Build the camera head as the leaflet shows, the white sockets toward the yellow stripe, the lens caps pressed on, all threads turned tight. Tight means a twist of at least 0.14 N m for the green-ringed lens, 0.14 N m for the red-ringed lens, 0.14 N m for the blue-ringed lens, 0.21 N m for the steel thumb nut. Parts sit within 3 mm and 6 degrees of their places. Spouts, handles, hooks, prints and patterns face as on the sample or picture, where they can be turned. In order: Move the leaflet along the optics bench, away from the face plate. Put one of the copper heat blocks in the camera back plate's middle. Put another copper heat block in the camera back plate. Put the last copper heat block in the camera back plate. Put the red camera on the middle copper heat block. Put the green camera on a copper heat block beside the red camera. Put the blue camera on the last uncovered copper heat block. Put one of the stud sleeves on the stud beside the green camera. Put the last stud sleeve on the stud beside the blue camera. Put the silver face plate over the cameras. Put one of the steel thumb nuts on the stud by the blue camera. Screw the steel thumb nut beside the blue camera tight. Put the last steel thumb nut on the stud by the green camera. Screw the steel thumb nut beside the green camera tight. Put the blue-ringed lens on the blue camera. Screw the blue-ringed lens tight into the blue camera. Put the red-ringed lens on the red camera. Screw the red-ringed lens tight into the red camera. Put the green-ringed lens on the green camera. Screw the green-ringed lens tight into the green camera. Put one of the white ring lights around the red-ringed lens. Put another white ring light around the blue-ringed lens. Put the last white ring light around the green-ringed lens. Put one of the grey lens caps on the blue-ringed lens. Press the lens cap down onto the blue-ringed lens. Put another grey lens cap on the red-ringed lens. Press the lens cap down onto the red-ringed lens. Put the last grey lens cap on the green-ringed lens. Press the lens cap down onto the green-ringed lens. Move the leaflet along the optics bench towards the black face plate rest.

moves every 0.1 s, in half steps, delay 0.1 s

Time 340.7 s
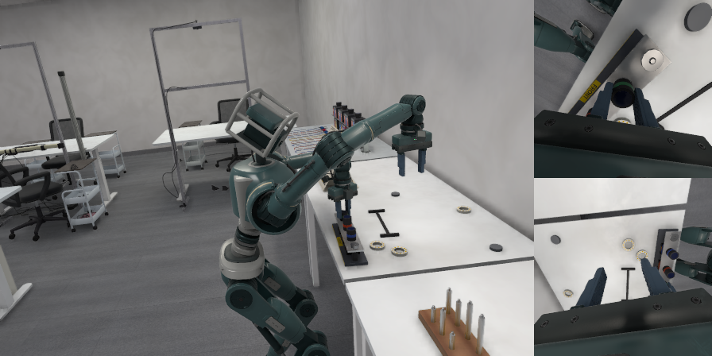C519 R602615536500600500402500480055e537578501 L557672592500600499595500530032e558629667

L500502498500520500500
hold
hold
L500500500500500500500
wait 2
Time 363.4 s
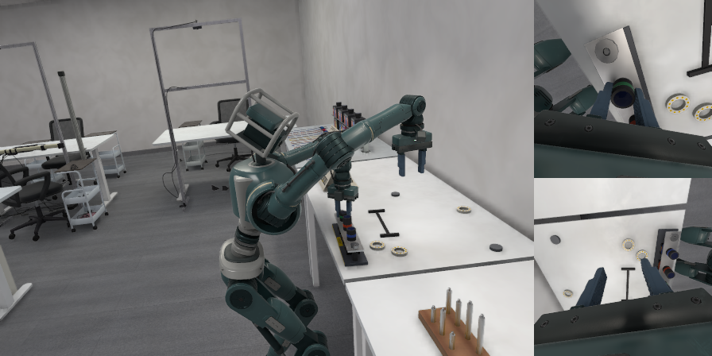C519 R602615536500600500402500480055e537578501 L557673592500600499581499441032e555615668

L500500500500588500500e502506498
L500500500500606500500
L500500500500608500500
L498500500498608500500
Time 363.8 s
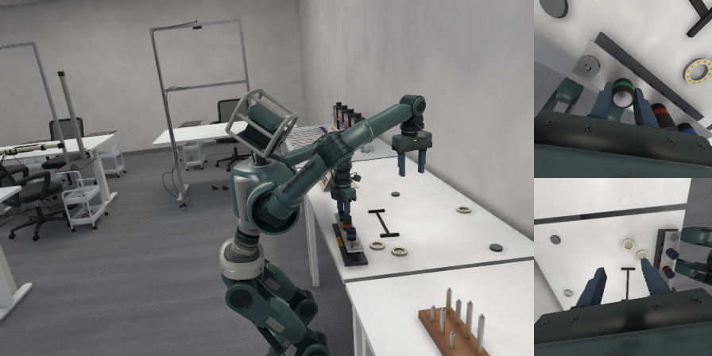C519 R602615536500600500402500480055e537578501 L557673592499600499530500405032e556617668

L498500500498608500500
L498500500498608500500
L498500500498608500500
L498500500498610500500
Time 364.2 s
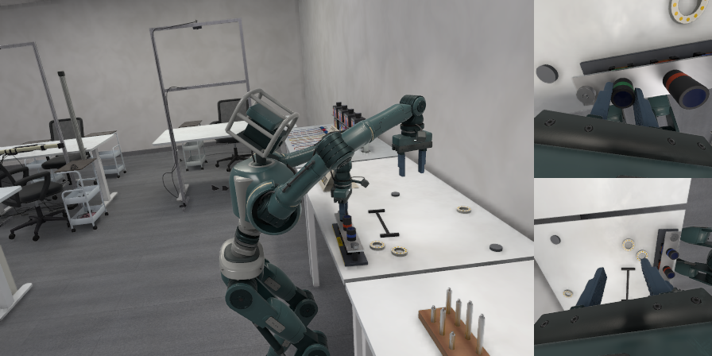C519 R602615535500600500402500480055e537578501 L557673592500600500451500413032e556620668

L498500500498610500500
L498500500498608500500
L498500500498608500500e500506502
L500500500498608500500
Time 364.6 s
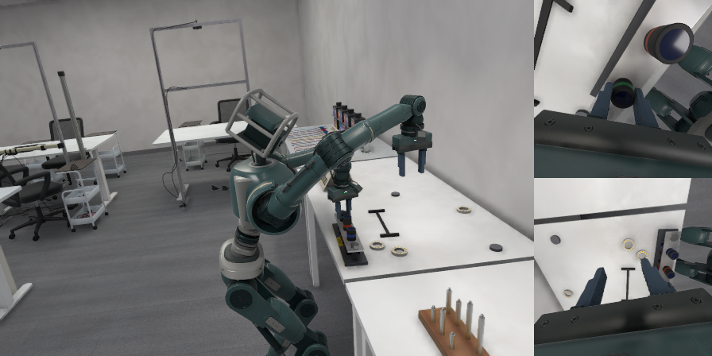C519 R602615536500600500402500480055e537578501 L557673592500600500401500488032e557623667

L500500500498608502500
L500500500498608502500
L498500500498608500500
L498500500498608500500
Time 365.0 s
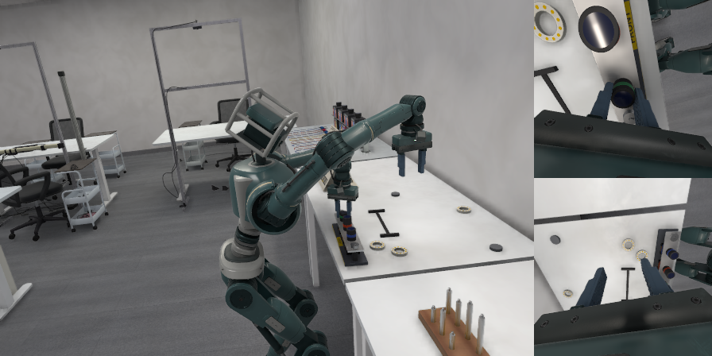C519 R602615536500600500402500480055e537578501 L557673592500600500418500557032e557625667

L500500500498610502500
L500500500500610500500
L500500500500604500500
L500500500500586500500
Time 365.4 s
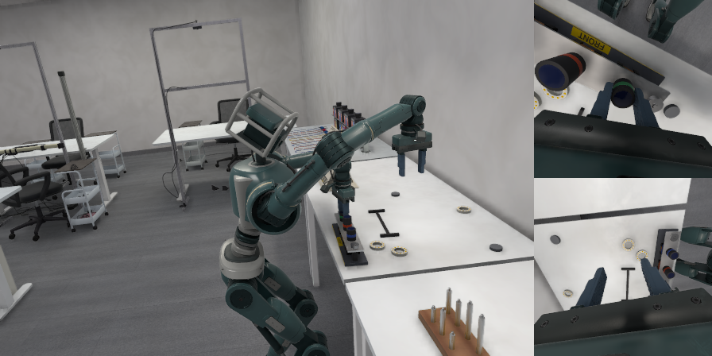C519 R602615536500600500402500480055e537578501 L557673592500600499494501600033e557628667

L500500500498564500500
L498500500498544500500
L500500500500528500500
hold
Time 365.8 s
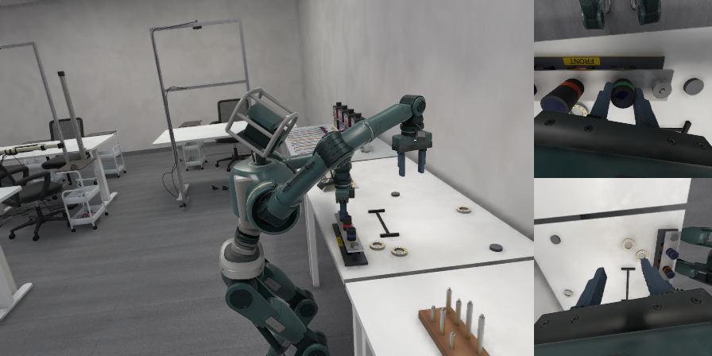C519 R602615536500600500402500480055e537578501 L557673592499600499529501596032e557629667

L500500500500506500500
hold
hold
R501502482500504500500 L500500500500502500511
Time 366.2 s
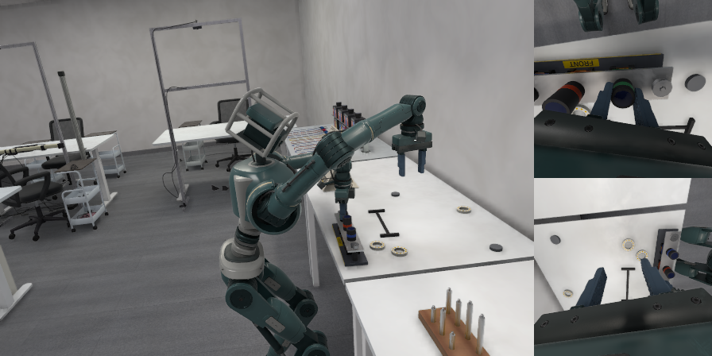C519 R602615536500600500402500480055e537578501 L557673592499600499531501595032e557629667

R502508461500508500500 L500496500
R503530443500512500500 L500472498
R506550436500514500500 L502448498500498500500
R505552446500514500500e496532454 L509434490500486500500e498448490
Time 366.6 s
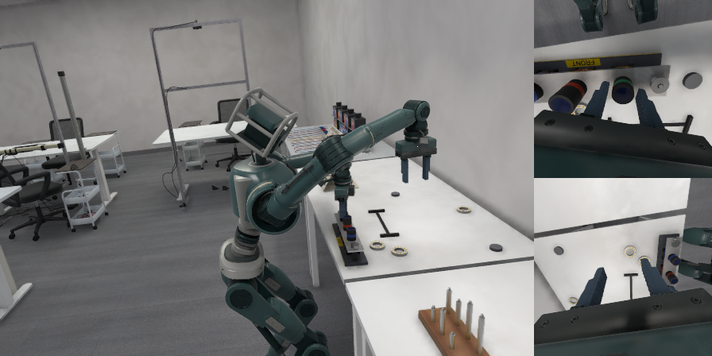C519 R603619526500600500401500487055e536580496 L557669592499600499531501595043e558628667

R504546461500512500500e500532462 L515436481500472500529e495428483
R500534476 L531460464500464500500e499446468
R500522486500504500500 L542492450500462500500
R501514494 L545516444500464500500
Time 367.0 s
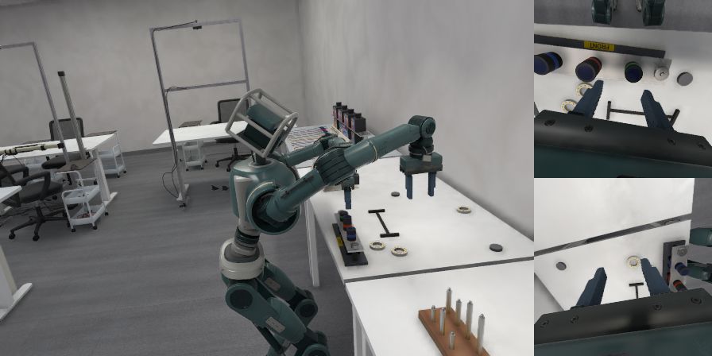C519 R603629518500600500400500495055e535586487 L563659585499600499506501600070e558615659

R502510498500502500500 L546532446502464498500
R500504500 L542542448502464498500
L540546451500464498500
L539550455500464498500
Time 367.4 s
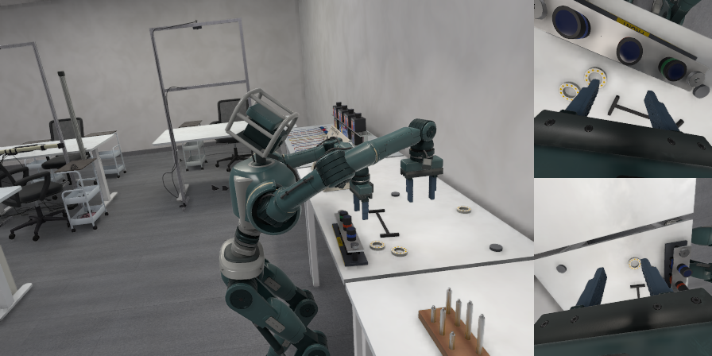C519 R603630518500600500400500496055e535587487 L572667573500600500478500598072e559618647

L537554455500464498500
L533556458498466500500
L530552462498468500500
L522542474500474498500
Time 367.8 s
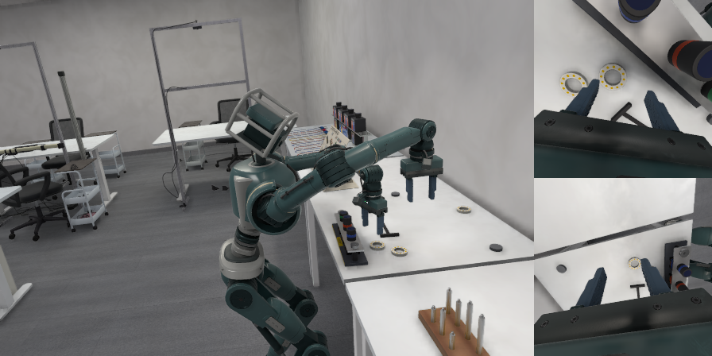C519 R603630518500600500400500495055e535587487 L580679564499600500453500588072e560624636

L514530486500484498500
L507518493500490498500
L502512498500494500500
L500506500
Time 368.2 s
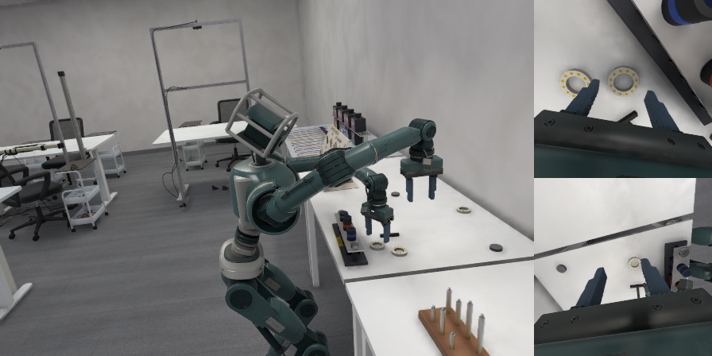C519 R603630518500600500400500495055e535587487 L582683561500600500445500584072e559626633

hold
hold
L498516500
L498532500
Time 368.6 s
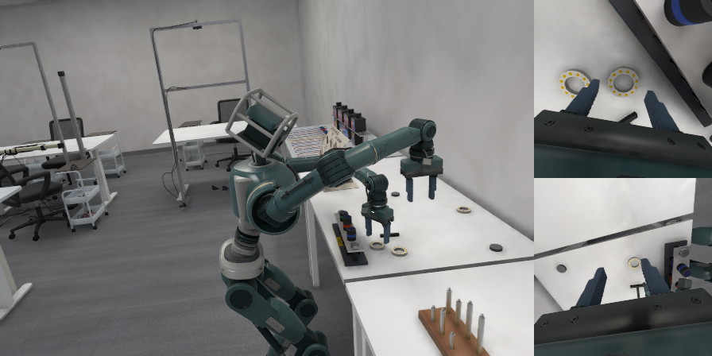C519 R603630518500600500400500495055e535587487 L582685561500600500445500584072e559628633

L500534500
L500524500
L498514500
L500508500
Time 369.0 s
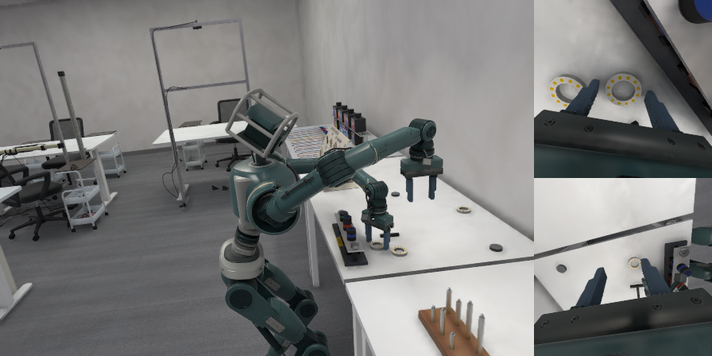C519 R603630518500600500400500495055e535587487 L581691562500600500445500584072e560630633

L500506500
hold
L500500500
L500498500500500500460
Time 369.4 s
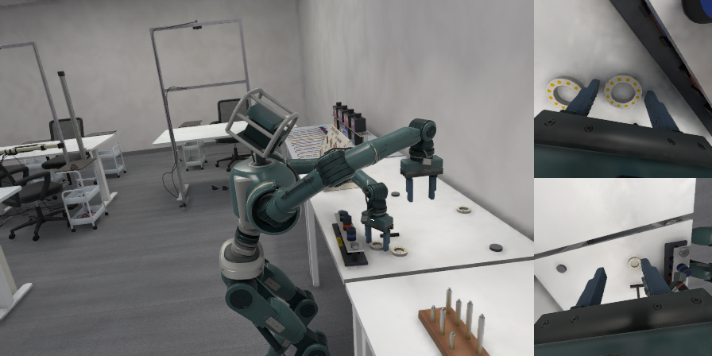C519 R603630518500600500400500495055e535587487 L581691562500600500445500584072e560631633

L500500500500500500460
L500500500500500500460
L500500500500500500460
L500500500500500500490
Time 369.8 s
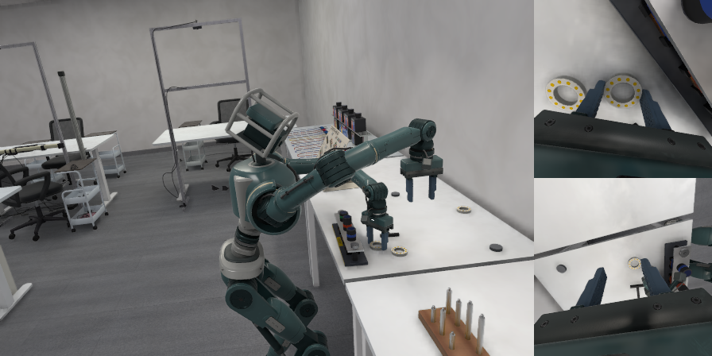C519 R603630518500600500400500495055e535587487 L581691562500600500445500584055e560631633

L500500500500500500490
L500500500500500500490
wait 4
L500472500500504500500
L498444500500510500500
L492420503500520500500
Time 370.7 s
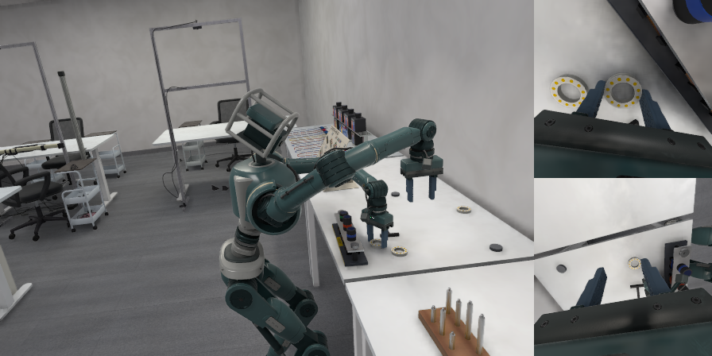C519 R603630518500600500400500495055e535587487 L581685562500600500448500586055e560628634

L485408507500528500500
L473406511500530500500
L460412517500530500500
L443424524500530502500
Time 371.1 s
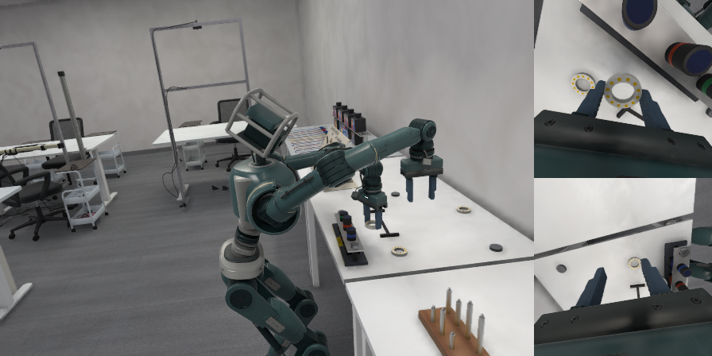C519 R603630518500600500400500495055e535587487 L577667563500600500466500594055e559620636

L432442530500530502500
L428466530500528502500
L432488528500524502500
L451506520500516502500
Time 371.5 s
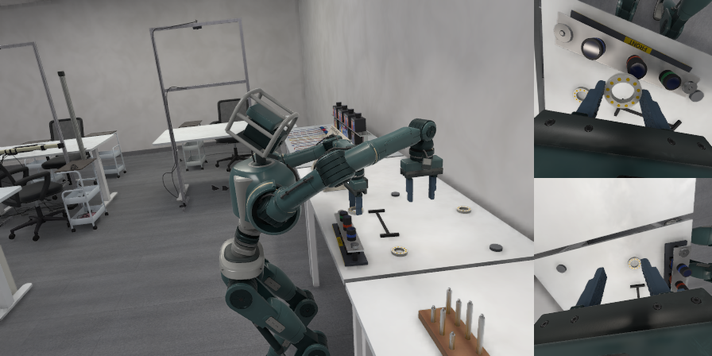C519 R603630518500600500400500495055e535587487 L562656570500600500487500599055e558613644

L474514513500510500500
L487514504500506500500
L496510501
L500506500
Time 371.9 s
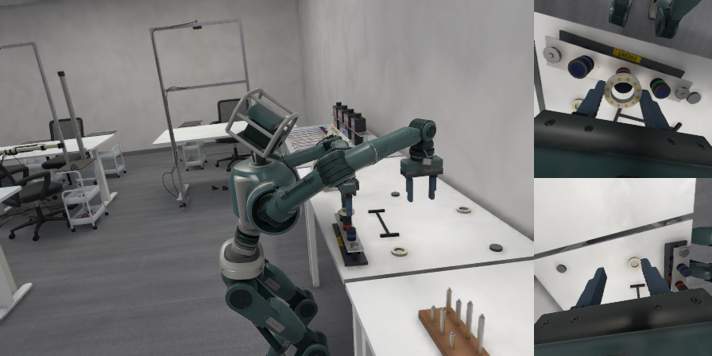C519 R603630518500600500400500495055e535587487 L556659572500600499495501600055e559614647

hold
hold
hold
L498512500
L498522500500502500500
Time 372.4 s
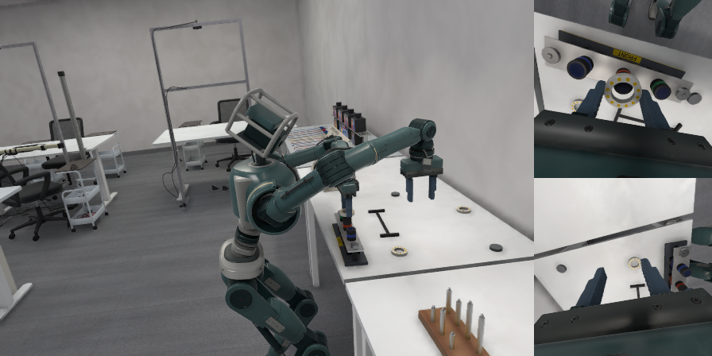C519 R603630518500600500400500495055e535587487 L556660572500600499495501600055e559615647

L500520500
L500514500
hold
hold
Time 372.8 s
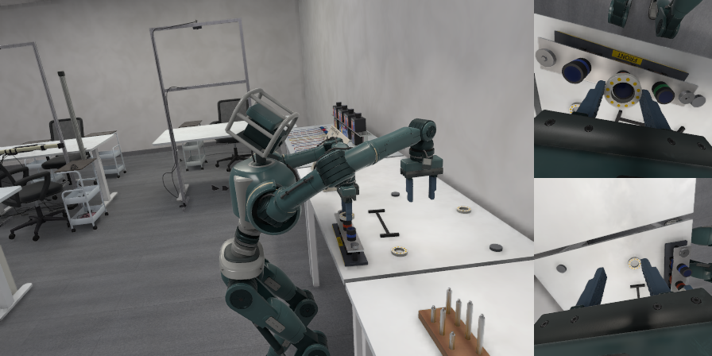C519 R603630518500600500400500495055e535587487 L556664572500600499496501600055e559617647

hold
L500518500
L500536500
L500544500
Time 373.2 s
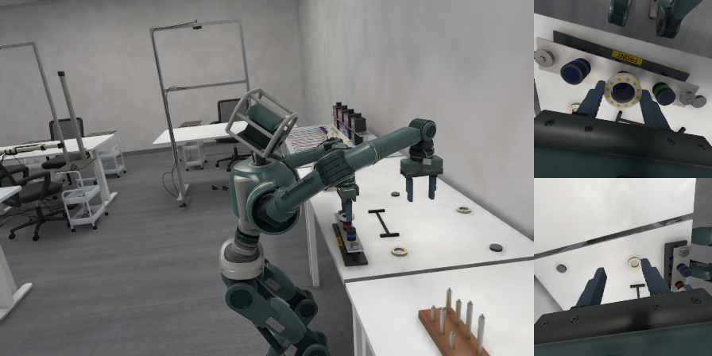C519 R603630518500600500400500495055e535587487 L556665572500600500495500600055e559618647

L500542500
L498534500
L498524500
L500514500
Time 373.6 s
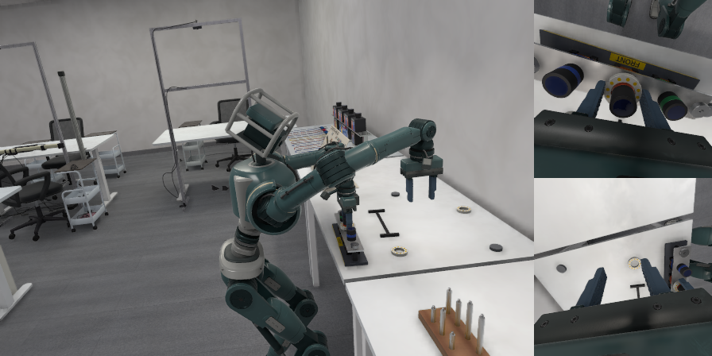C519 R603630518500600500400500495055e535587487 L556674572500600500495500600055e560622648

L500508500
L500504500
hold
hold
L500500500
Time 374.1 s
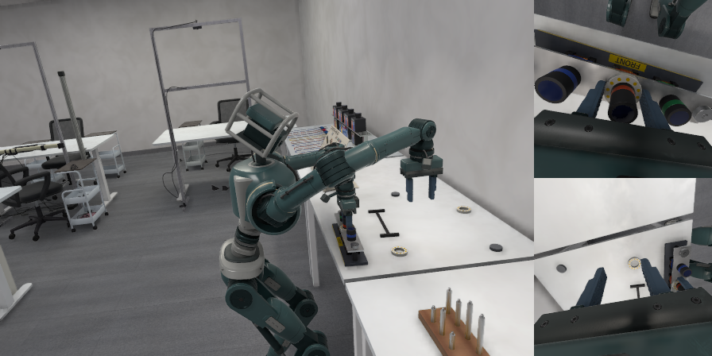C519 R603630518500600500400500495055e535587487 L556676572500600500495500600055e560623648

hold
hold
hold
L500500500500500500511
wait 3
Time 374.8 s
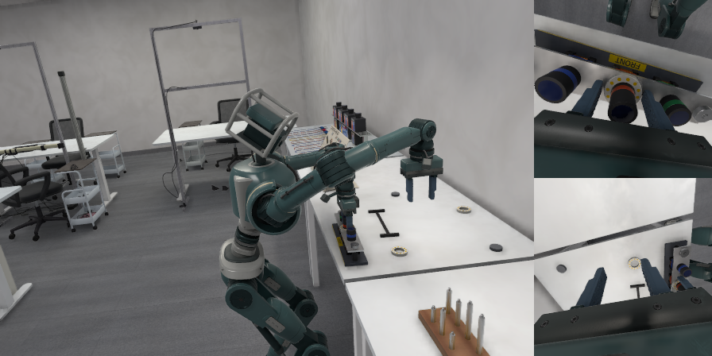C519 R603630518500600500400500495055e535587487 L556676572500600500495500600066e560623648

L500492500
L500474500
L500452500
L500430500
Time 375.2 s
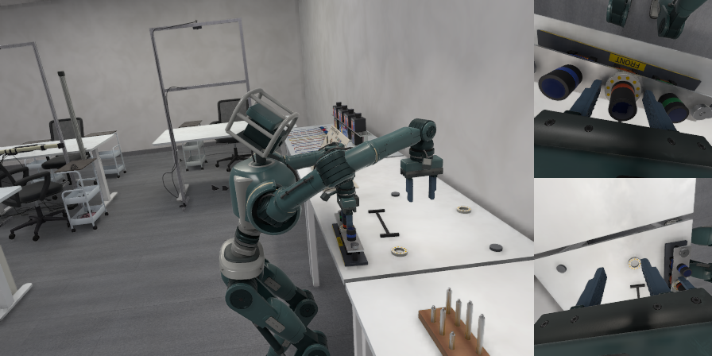C519 R603630518500600500400500495055e535587487 L556673572500600499495501600066e560622648

L500422500500500502506
L500432500
L500450500
L502468500
